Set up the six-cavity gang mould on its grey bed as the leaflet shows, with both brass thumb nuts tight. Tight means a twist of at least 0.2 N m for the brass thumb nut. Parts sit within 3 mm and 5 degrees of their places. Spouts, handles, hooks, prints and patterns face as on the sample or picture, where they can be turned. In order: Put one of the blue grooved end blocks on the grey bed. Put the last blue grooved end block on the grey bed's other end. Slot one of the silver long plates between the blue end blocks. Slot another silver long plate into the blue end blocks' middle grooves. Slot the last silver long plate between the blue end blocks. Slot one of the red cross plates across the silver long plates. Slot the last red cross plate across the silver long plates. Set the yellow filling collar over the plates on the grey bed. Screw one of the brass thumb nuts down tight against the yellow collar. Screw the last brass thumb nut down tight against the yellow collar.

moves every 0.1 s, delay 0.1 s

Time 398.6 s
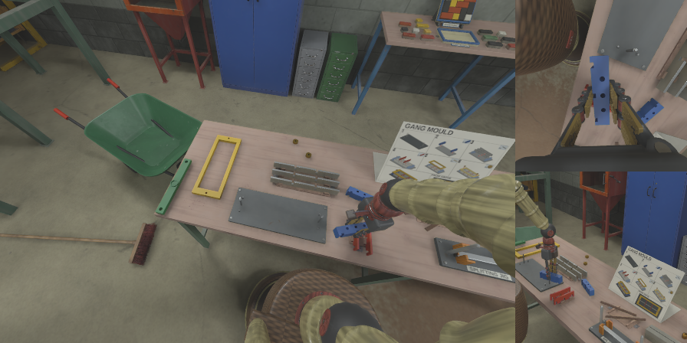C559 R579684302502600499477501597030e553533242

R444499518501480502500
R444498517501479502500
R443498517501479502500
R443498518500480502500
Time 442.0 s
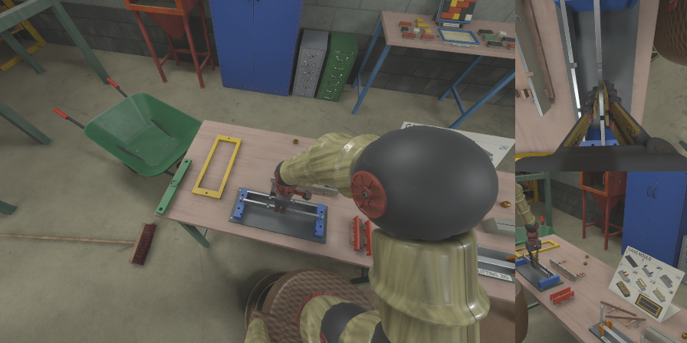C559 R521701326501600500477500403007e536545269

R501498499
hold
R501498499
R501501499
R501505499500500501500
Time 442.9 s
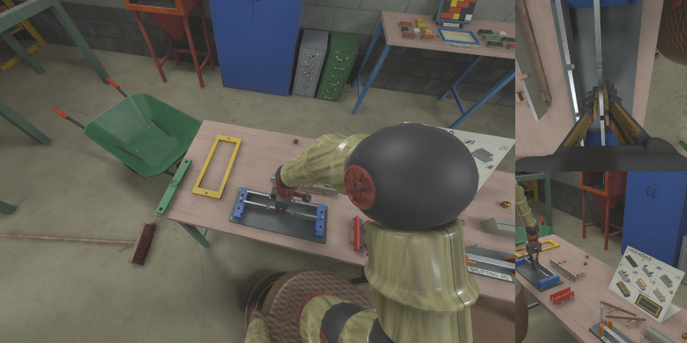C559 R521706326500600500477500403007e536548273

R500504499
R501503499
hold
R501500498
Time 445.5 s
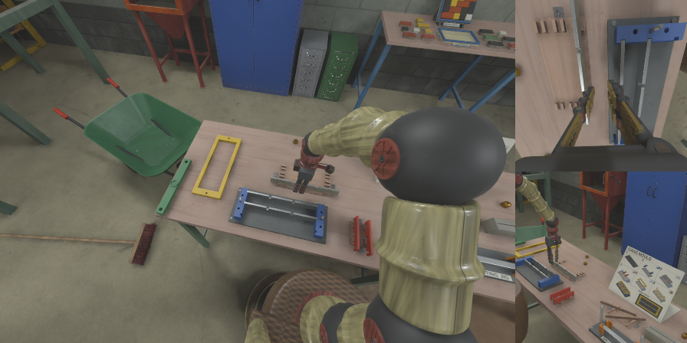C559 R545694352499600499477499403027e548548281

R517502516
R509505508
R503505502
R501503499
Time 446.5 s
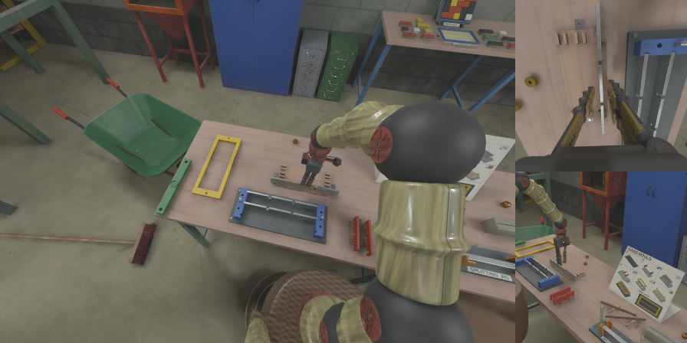C559 R551696358500600500477500403027e549551285

R501502498
R501507498
R501515498500500499500
R501519499
R500520499
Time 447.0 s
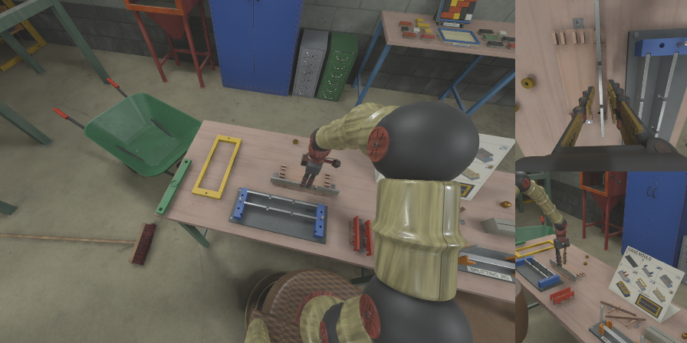C559 R551701358501600500477500403027e549554289

R500518499500500500480
R501513499
R501508498
hold
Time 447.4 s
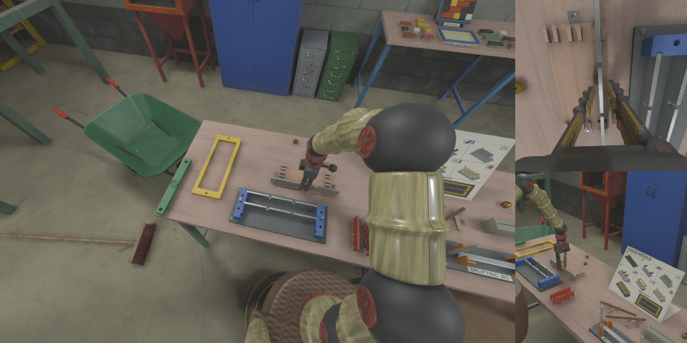C559 R551708358501600499477500403027e549557292

hold
R501498499
R501499499500500500488
hold
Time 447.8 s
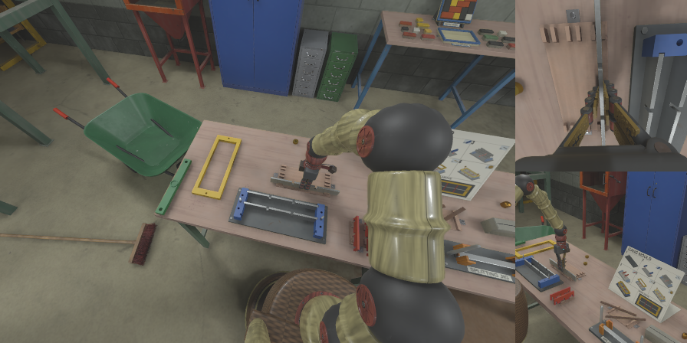C559 R551709358501600500477500403008e549557293

hold
hold
hold
hold
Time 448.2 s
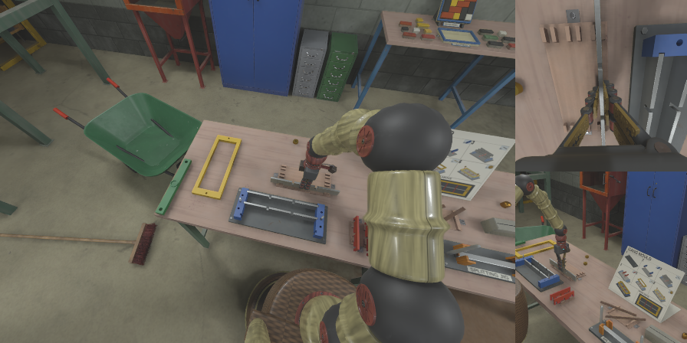C559 R551709358501600499477500403007e549557293

hold
R500499499
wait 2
R501492499
R501484499
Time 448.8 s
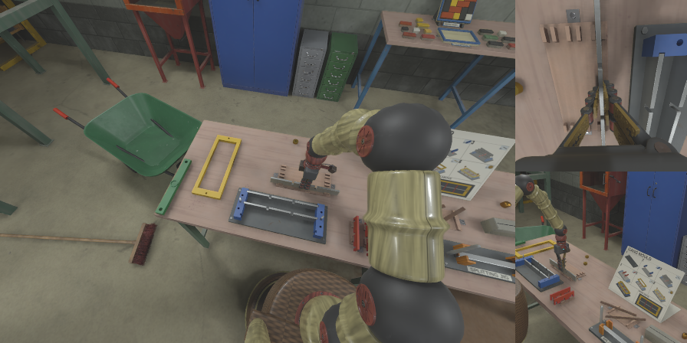C559 R551708358501600499477500403007e549557292

R500468499
R499455497
R496450494
R492454487
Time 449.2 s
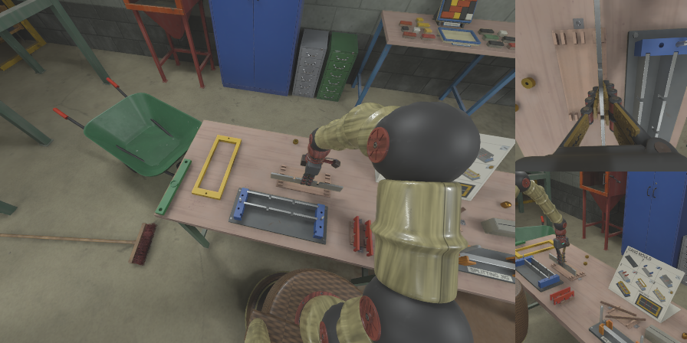C559 R551693357501600500477500403007e549549283

R484467477
R477478469500500501500
R472489460
R469494456
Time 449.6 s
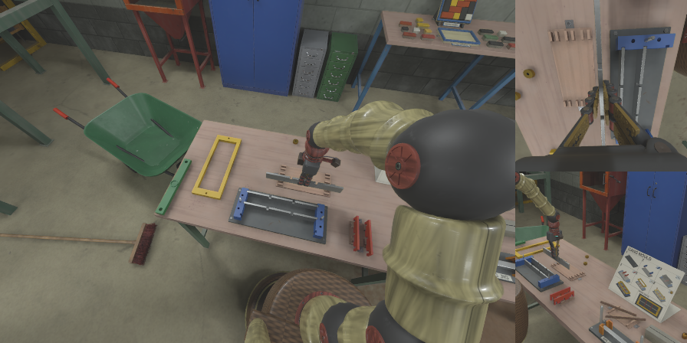C559 R542684346501600501477501403007e545542269

R468497453
R467498453
R467498454
R468499455499500501500
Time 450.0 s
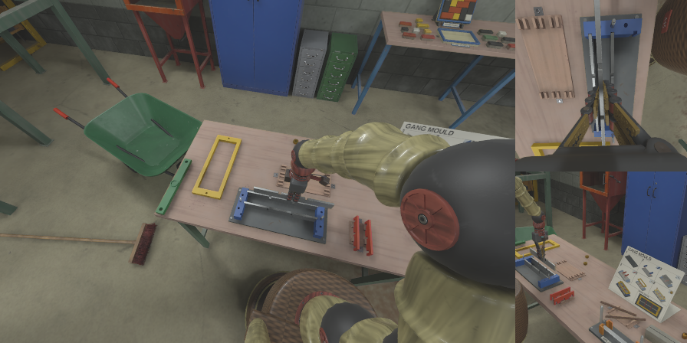C559 R529684327501600501477501403007e542538257

R473504460
R478510467
R485519478
R491523487
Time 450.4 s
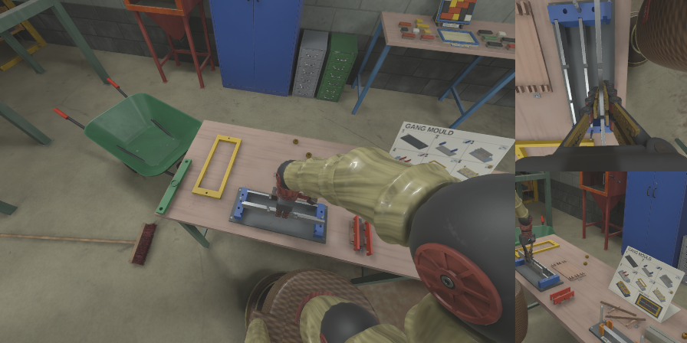C559 R519688315501600500477500403007e540538252

R496521494
R499512497
R501504498
hold
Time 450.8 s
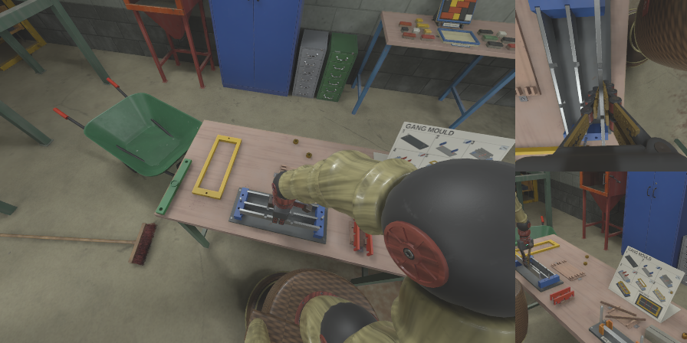C559 R518695313500600500477500403007e538540256

hold
hold
hold
hold
hold
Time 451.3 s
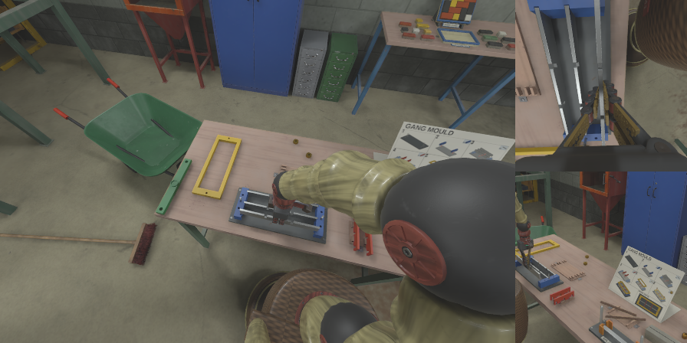C559 R518695313500600500477500403007e538540256

R501500499
R500502499499500499500
R500503499499500498500
R500502500500500498500
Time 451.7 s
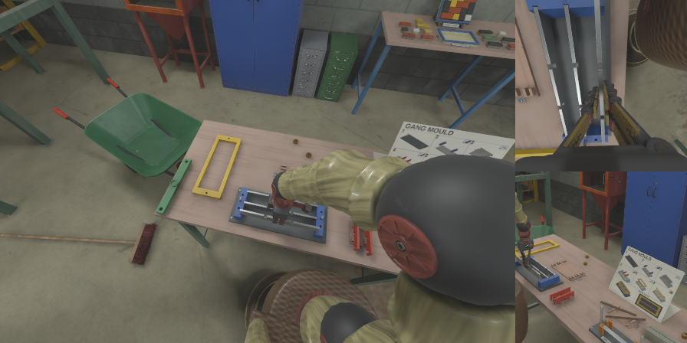C559 R518697313502600499477499403007e537541258

R501501499500500499500
R500499498500500499500
R499499498
R498501499
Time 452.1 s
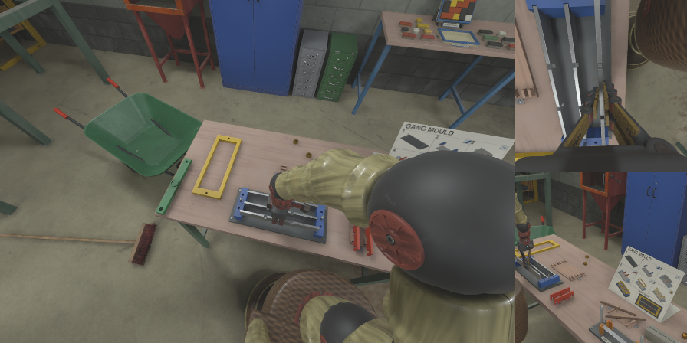C559 R518698313503600499477500403007e536541259

R499502500500500501500
R500502500501500502500
R501503499501500503500
R502504498
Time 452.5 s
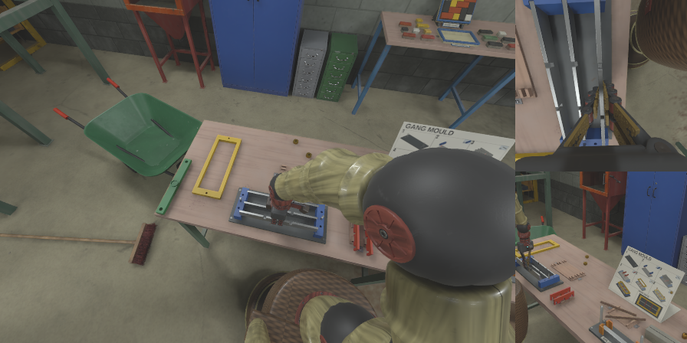C559 R517700313501600499477499403007e536542261

R502503499
R501500499
hold
hold
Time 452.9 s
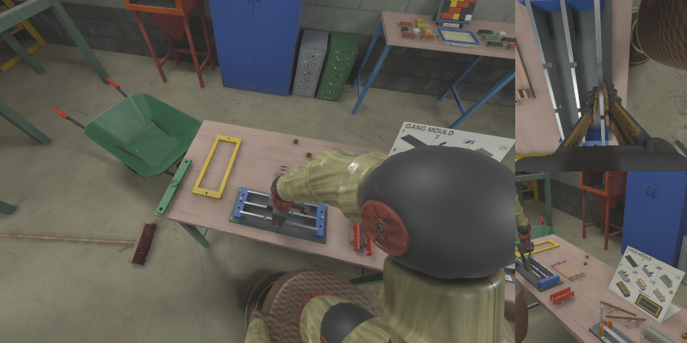C559 R518701313501600499477499403007e536543261

R501497498501500501500
hold
R501500499
R501504499
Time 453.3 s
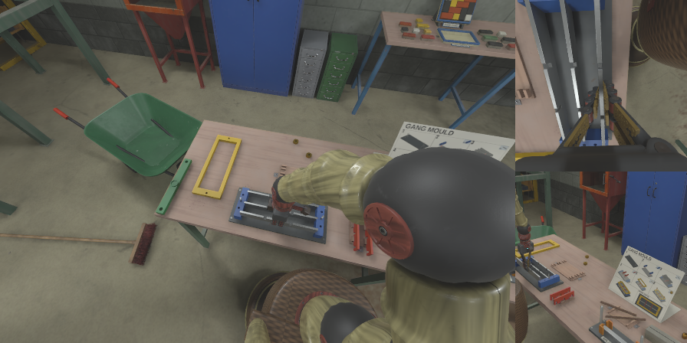C559 R518701313500600500477500403007e536543261

R501507499
R501509498
R501509498
R501508498
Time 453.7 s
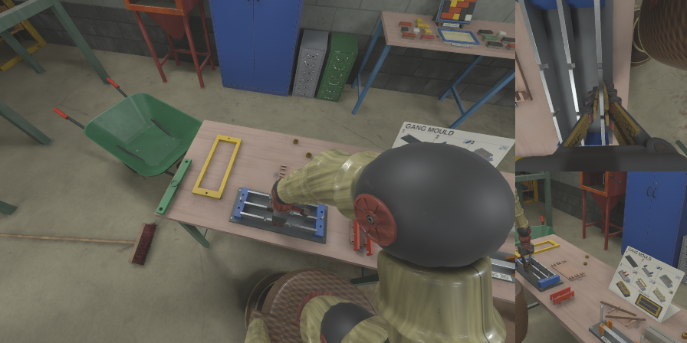C559 R518706313500600500477500403007e535545265

R500506499
R500504499
R500501499
Re498498513
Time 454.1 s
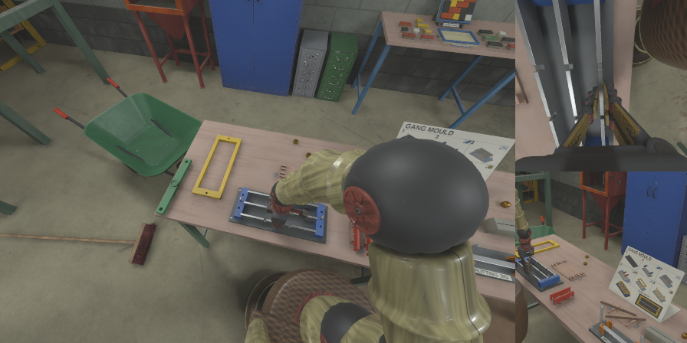C559 R518708313501600500477500403007e534546267

R501500499500500501500
hold
hold
R501501498500500501510
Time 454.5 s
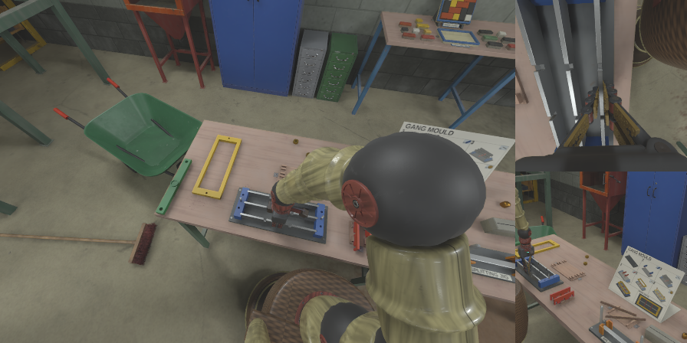C559 R518708313500600499477499403007e534545268

R502501498500500501512
hold
hold
hold
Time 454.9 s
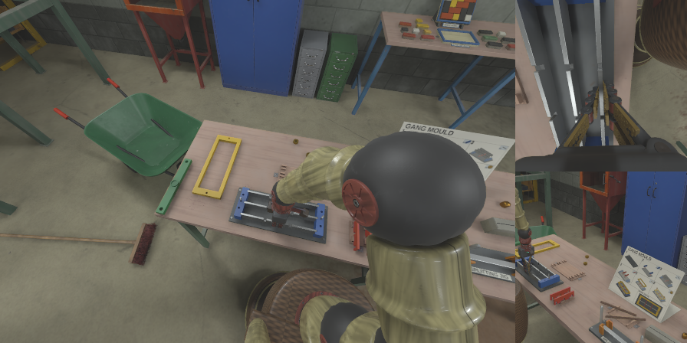C559 R518708313500600499477499403009e534546269

hold
hold
R500497498
R500491498
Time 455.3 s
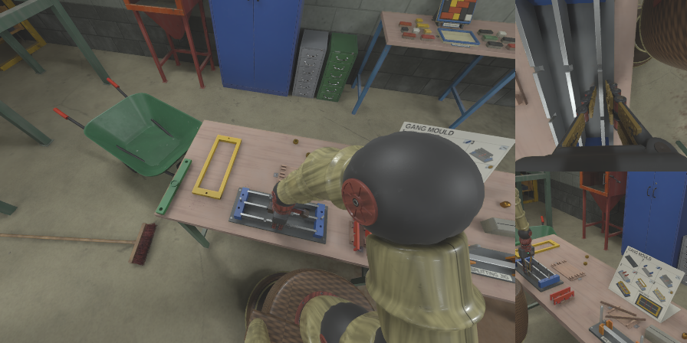C559 R518708313499600499477499403019e534546268

R501483498
R502472499
R504466499500500500508
R511469497500501500500
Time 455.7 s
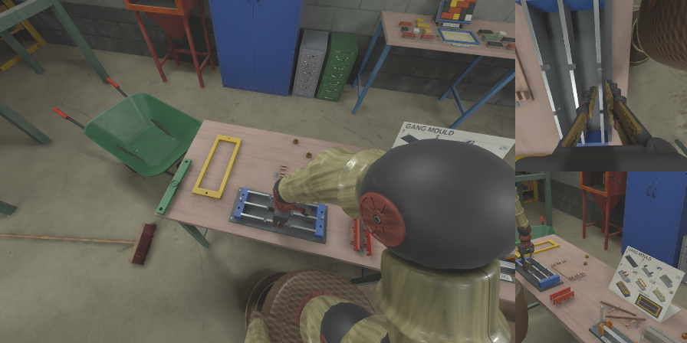C559 R519699313499600500477500403019e537541260

R521479494500504500500
R536489491500511500500
R548496488500519499500
R555499487500527499500
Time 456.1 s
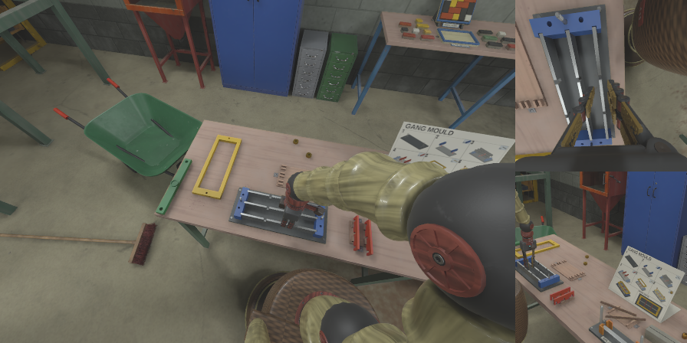C559 R532693310499600500463499407027e543537252

R556499486500531499500
R557499486499533499500
R558499486499534499500
R558499485499534498500
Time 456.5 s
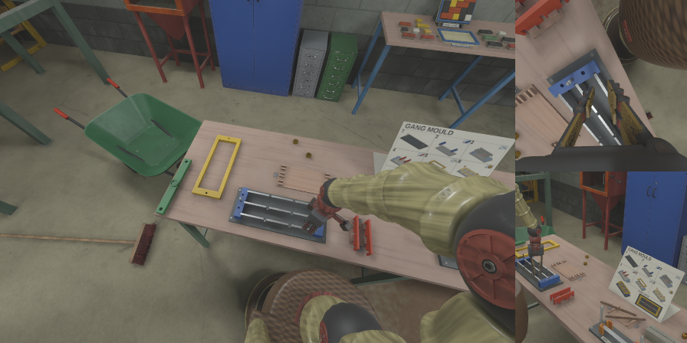C559 R554693305498600500426498433027e550537249

R558499485500533498500
R558499486500533498500
R558499486500534498500
R558499486499534498500
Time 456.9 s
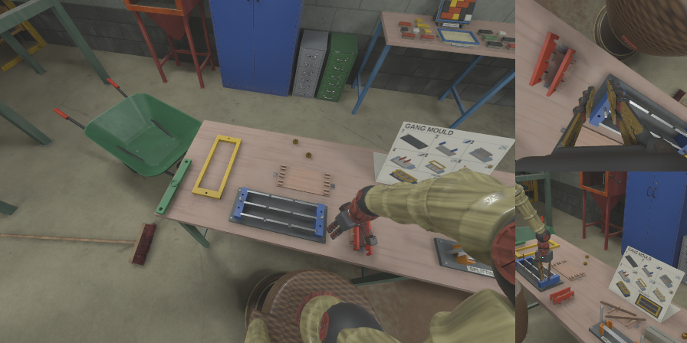C559 R578693300498600501403498474027e556537247

R558499486499533498500
R555500487499529498500
R549500487499523498500
R540500489499515499500
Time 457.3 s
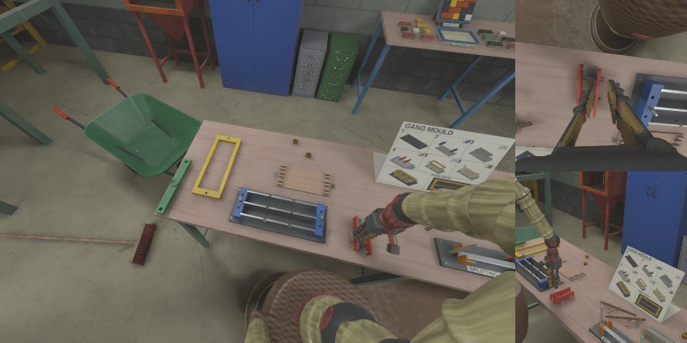C559 R599694295499600500401499514027e564538249

R530501492500508499500
R518504495
R508506498500501498500
R502504499
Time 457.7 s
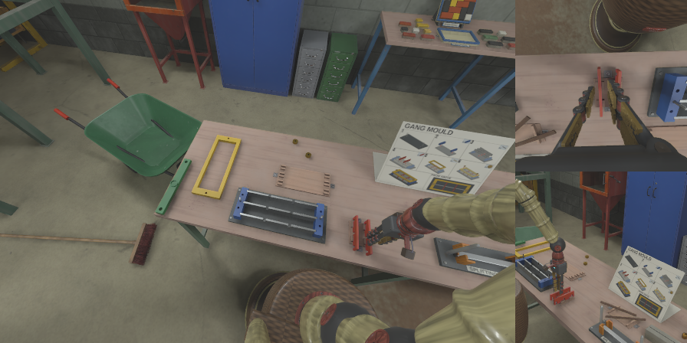C559 R608695293499600501402499522027e568539250

hold
hold
R500499499
hold
hold
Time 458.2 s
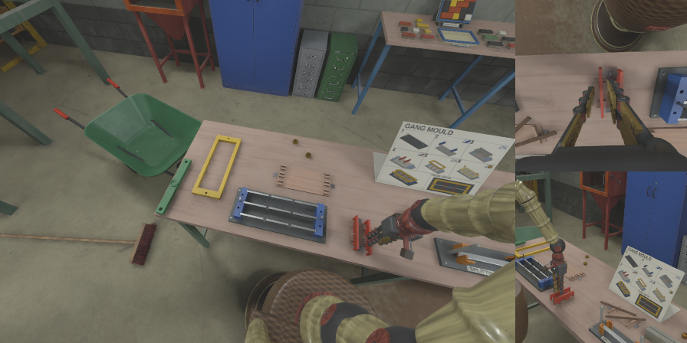C559 R608696293500600500402500522027e569540251

hold
hold
R499499499
R498499500
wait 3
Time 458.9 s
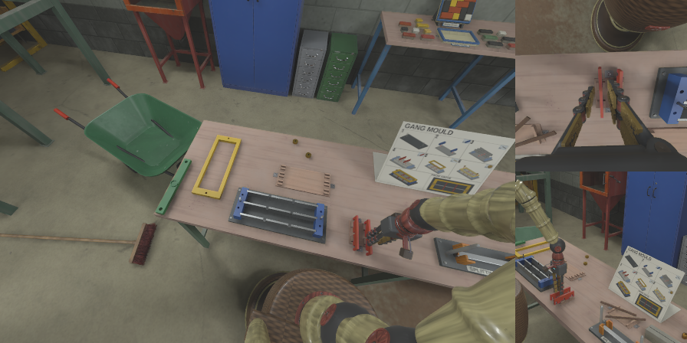C559 R608696293500600500402500522027e568540251

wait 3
R500503499
R501508499499500500500
R501515499
R501519499
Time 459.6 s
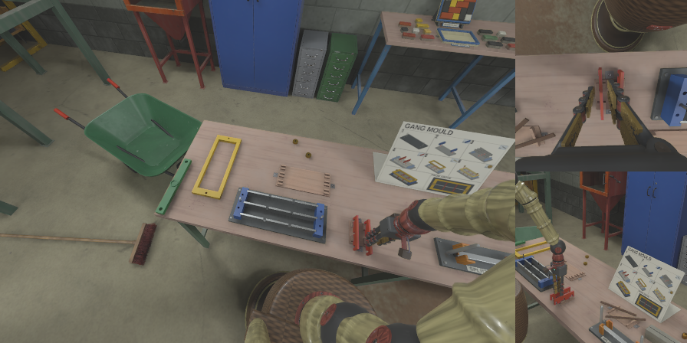C559 R608700293500600499402500522027e571541254

R500521499
R499519499500500500480
R499514499
R499508498
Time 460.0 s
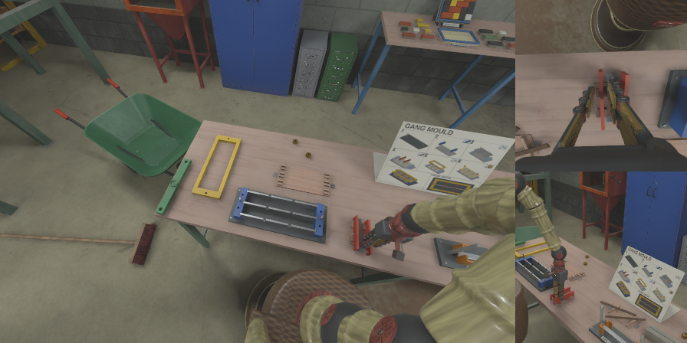C559 R608708293499600499402500522027e576546259

R499503498
hold
hold
R500498500500500500479
